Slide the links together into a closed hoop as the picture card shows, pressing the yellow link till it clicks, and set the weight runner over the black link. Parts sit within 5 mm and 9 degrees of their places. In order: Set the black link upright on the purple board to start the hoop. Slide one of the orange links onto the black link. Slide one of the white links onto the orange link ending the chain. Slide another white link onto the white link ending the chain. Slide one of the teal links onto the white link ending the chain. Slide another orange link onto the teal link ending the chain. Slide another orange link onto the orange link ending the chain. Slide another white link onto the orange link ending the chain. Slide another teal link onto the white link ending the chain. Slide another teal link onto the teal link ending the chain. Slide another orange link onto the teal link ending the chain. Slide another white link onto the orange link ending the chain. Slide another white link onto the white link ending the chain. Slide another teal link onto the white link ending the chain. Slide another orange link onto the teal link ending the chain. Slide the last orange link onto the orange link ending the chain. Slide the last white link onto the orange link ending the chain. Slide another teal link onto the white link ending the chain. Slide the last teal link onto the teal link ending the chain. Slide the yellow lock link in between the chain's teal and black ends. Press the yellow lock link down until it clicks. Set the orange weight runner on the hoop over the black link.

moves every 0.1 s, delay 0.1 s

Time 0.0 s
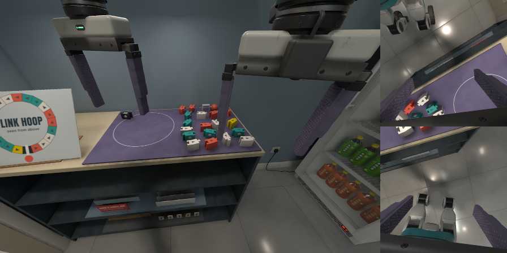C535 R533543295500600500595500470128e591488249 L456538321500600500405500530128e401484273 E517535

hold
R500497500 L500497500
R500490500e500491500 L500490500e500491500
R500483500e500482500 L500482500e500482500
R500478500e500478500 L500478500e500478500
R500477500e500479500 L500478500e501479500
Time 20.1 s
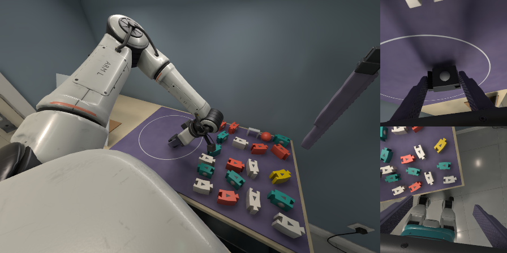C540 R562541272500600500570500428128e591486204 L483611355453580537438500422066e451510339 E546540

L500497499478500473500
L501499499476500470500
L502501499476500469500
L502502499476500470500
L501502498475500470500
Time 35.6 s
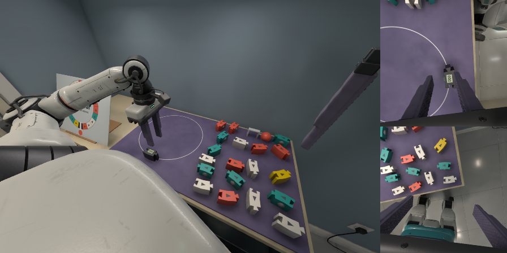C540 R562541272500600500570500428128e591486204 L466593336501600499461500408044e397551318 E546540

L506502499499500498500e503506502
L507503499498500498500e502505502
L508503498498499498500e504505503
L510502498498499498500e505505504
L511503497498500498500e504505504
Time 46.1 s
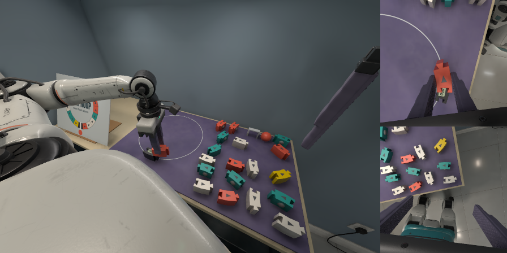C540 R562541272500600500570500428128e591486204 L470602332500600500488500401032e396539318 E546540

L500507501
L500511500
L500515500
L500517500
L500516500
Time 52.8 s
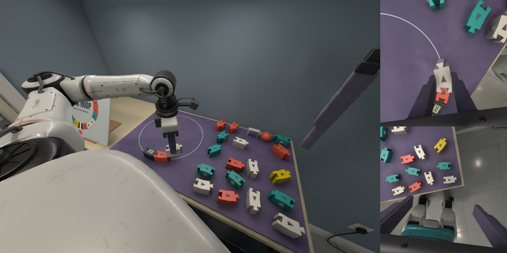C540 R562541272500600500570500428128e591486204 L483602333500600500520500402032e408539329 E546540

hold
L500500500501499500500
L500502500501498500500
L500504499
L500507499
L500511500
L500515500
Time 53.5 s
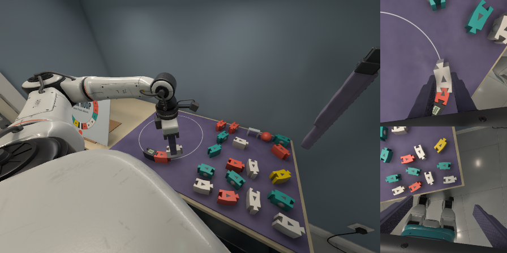C540 R562541272500600500570500428128e591486204 L483604333500600501522501402032e408539329 E546540

L500517500
L500516500
L500512500
L500508500500500500512
L500504500
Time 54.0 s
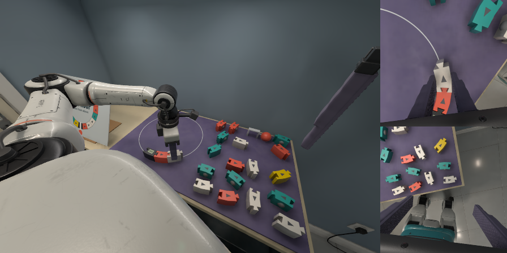C540 R562541272500600500570500428128e591486204 L483612333500600501522501402032e408540329 E546540

hold
hold
hold
hold
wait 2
L500492500
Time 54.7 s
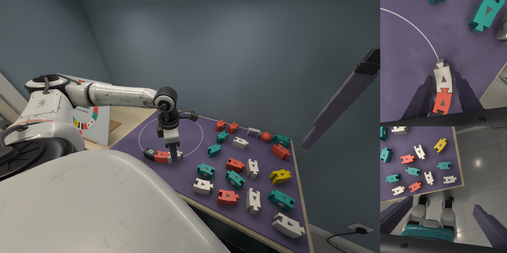C540 R562541272500600500570500428128e591486204 L483613333500600501522501402044e408540329 E546540

L501484500500501500500
L506481496500502500500
L512481492500504500500
L521486487500508500500
Re500500499 L529491480500511500500e532494519
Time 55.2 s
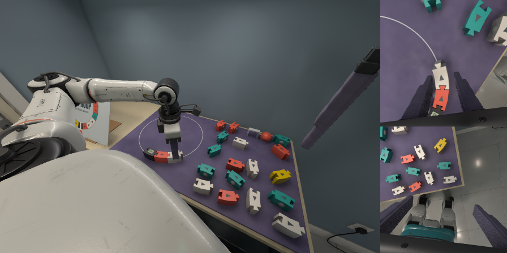C540 R562541272500600500570500428128e591486204 L487604330500600501517501401044e413539332 E546540

L534495473499513500500e540492521
L535498467499515500500
L532501461500516500500
L528501459500515500500
L522503464499513500500
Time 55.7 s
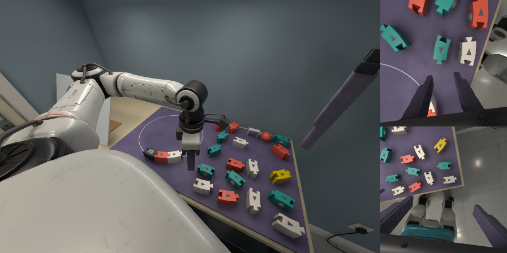C540 R562541272500600500570500428128e591486204 L505603312500600501489501401044e439536343 E546540

L515505471499510500500
L509506480499507499500
L505506488499504499500
L502504495
hold
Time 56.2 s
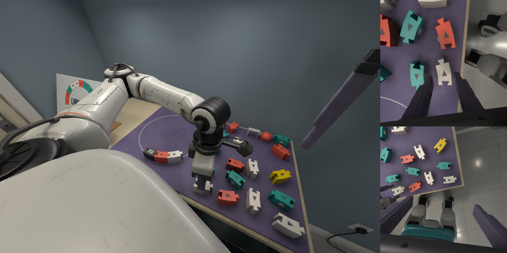C540 R562541272500600500570500428128e591486204 L511605300500600500475500403044e450537344 E546540

L500500500
hold
L500501500500501500500
L500506500e500498500
L500512501500500500500e500502500
L500514501
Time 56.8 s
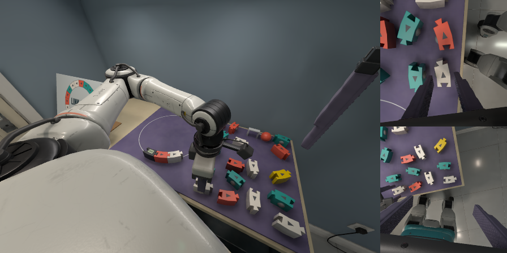C540 R562541272500600500570500428128e591486204 L511607300500600500474500403044e450537344 E546540

L499513500
L499509500
L500505500500500500477
L500503500
hold
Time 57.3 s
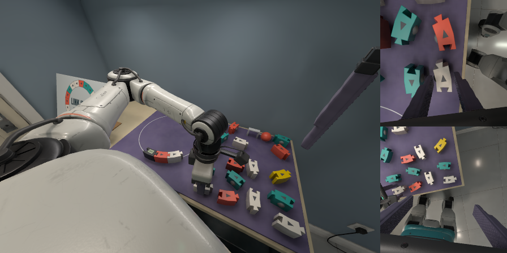C540 R562541272500600500570500428128e591486204 L511613300500600500474500403044e450540344 E546540

hold
L500499500
L500491500
L500482500
L500476500
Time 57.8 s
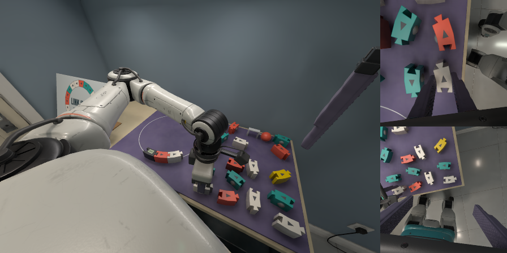C540 R562541272500600500570500428128e591486204 L511610300500600500474500403032e450538344 E546540

L500473501500499500500
L499475508500495500500
L497480517500490500500
L493488530500483500500
L489495542500477501500
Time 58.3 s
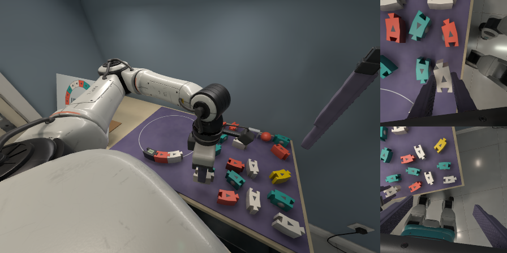C540 R562541272500600500570500428128e591486204 L510597306501600500485500401032e443534343 E546540

L483499551500471500500
L477501554501468500500
L476502546501472500500
L479504535501478501500
L485507523501485501500
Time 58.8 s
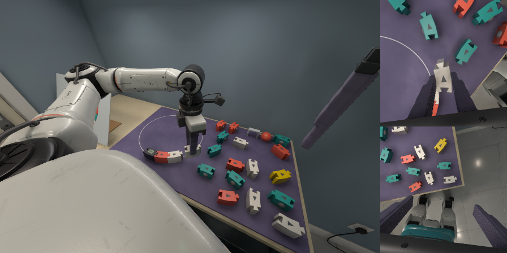C540 R562541272500600500570500428128e591486204 L499597332501600499538499407032e423537338 E546540

L491509513501491500500
L496509506501496500500
L499507501
hold
L500501500
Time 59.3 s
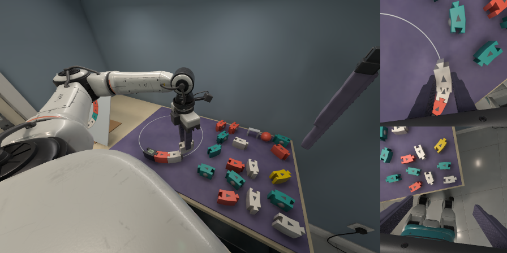C540 R562541272500600500570500428128e591486204 L496602337500600500549500413032e421538337 E546540

L500500500
hold
hold
L500501500500498500500
L500502500500497500500
L500504500
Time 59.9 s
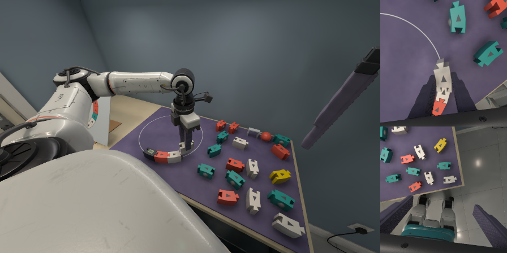C540 R562541272500600500570500428128e591486204 L496602337500600500550500414032e421538337 E546540

L500507500e500498499
L500511500
L500515500
L500517500
L500516500
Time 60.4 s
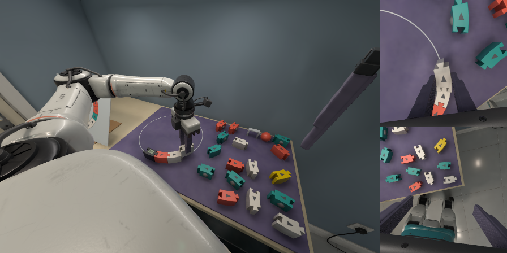C540 R562541272500600500570500428128e591486204 L496608337500600500551500414032e421539337 E546540

L500512500
L500508500500500500512
L500504500
hold
hold
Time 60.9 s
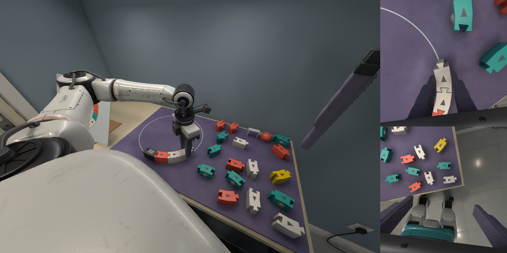C540 R562541272500600500570500428128e591486204 L496613337500600500551500414040e421540337 E546540

hold
hold
L500492500
L499484500
L493481502500498500500
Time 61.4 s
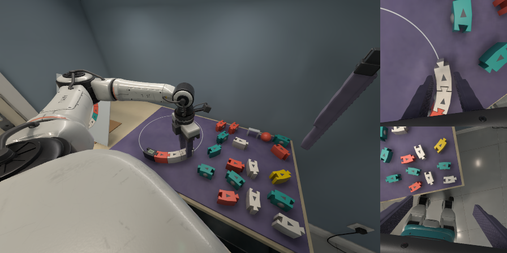C540 R562541272500600500570500428128e591486204 L495610337500600500551500414044e420539336 E546540

L486481505500495500500
L474485510500491500500
L463491512500487500500
L453496511500485500500
L447499508500483500500
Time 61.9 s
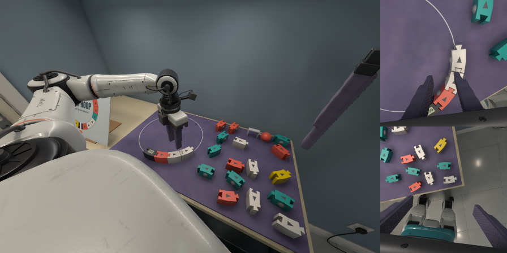C540 R562541272500600500570500428128e591486204 L479603342500600500567500425044e405539326 E546540

L445500503500482500500e459506458
L446500498499483501500e465508456
L454500495499486501500e472507461
L465500494500489501500e480504468
L477500495500492501500e487502478
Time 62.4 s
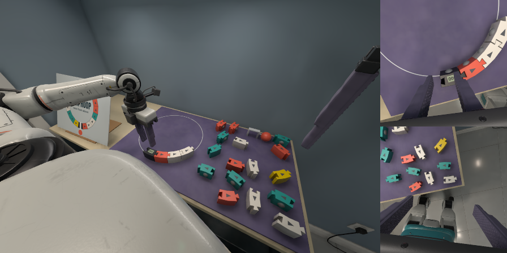C540 R562541272500600500570500428128e591486204 L452603341501600500585499448044e387542304 E546540

L486500497500496501500e492502486
L493500498500498501500
hold
hold
hold
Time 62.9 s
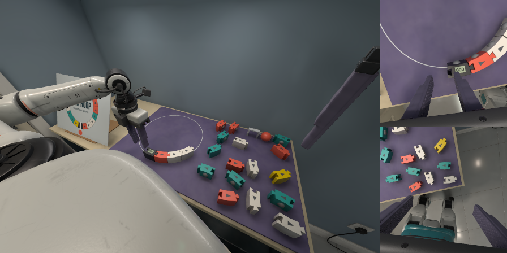C540 R562541272500600500570500428128e591486204 L448603340500600500588500452044e385542300 E546540

B500500497
B500500488
B500500475
L501500500 B500500461
R501500499 L502500500 B500500450
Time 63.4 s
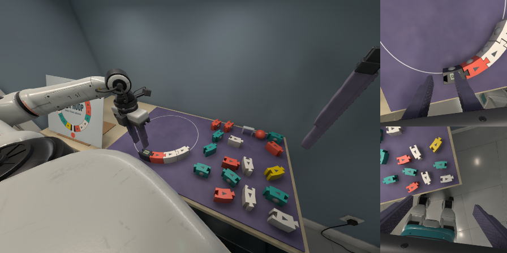C540 R562541272500600500570500428128e591486204 L448603340500600500588500452044e385542300 E546540

B500500441
L501500500500501500500 B500500435
B500500430
B500500427
B500500427
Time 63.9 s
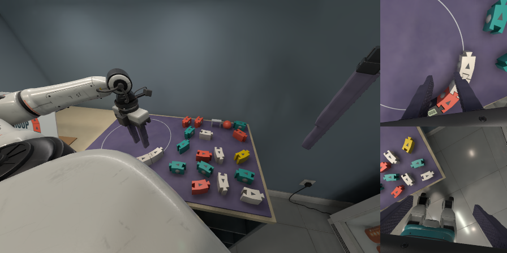C540 R562541272500600500570500428128e591486203 L449603340500600500587500451044e385542301 E546540

B500500431
B500500436
R500500500 B500500443
B500500453
L499500500 B500500464
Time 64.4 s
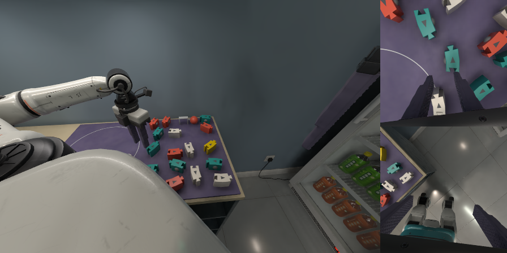C540 R562541272500600500570501428128e591486204 L449603340500600500587500451044e385542301 E546540

B500500476
B500500489
R499500501 L499500500
hold
L499500500500499500500
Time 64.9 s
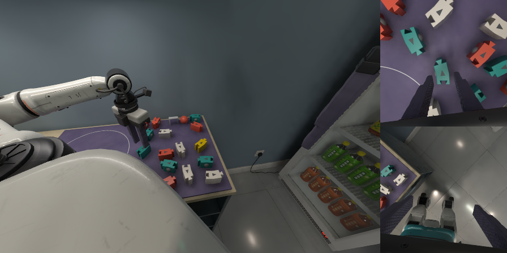C540 R562541272500600500570500428128e591486204 L448603340500600500587500451044e385542300 E546540

L500500500
hold
hold
L499509500
L499518501500499500500
L499520500
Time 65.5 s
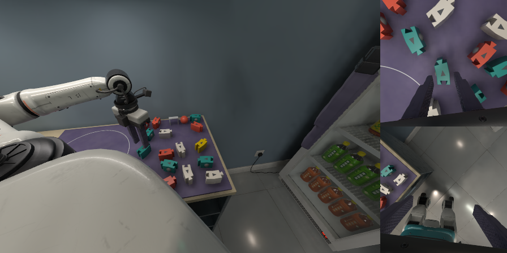C540 R562541272500600500570500428128e591486204 L448605340500600500588500452044e385542300 E546540

L500519500
L500513500
L500506501500500500477
L500502500
hold
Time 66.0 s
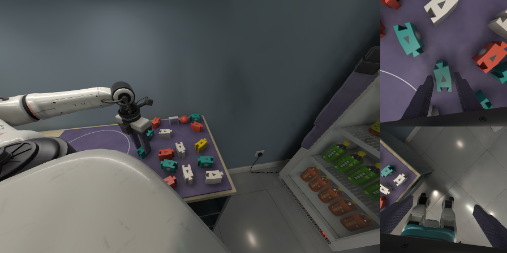C540 R562541272500600500570500428128e591486204 L448613340500600500588500453044e385541300 E546540

hold
hold
hold
L500499500
L500492500
L501483500
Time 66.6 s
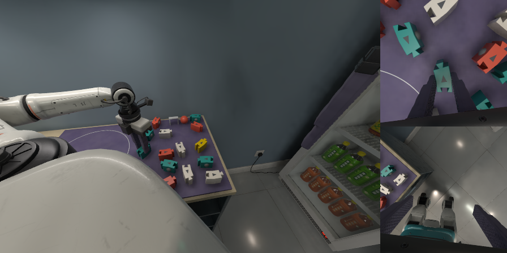C540 R562541272500600500570500428128e591486204 L448611340500600500588500453032e385541300 E546540

L500475500e501504501
L499472500e499504500
L493475498500497500500e499503496
L486481496500493500500
L476489492500487500500
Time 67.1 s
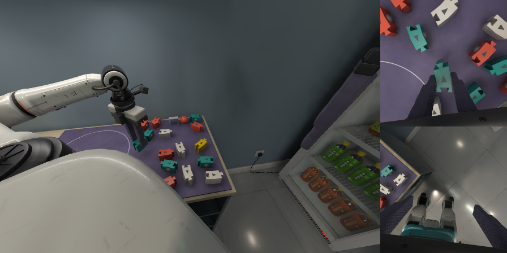C540 R562542272500600500570500428128e591486204 L445599340500600501590500457032e384544297 E546540

L467496488499482500500e487494465
L467500486500482500500
L472503486500485501500
L480507490500489501500
L488509494500493500500
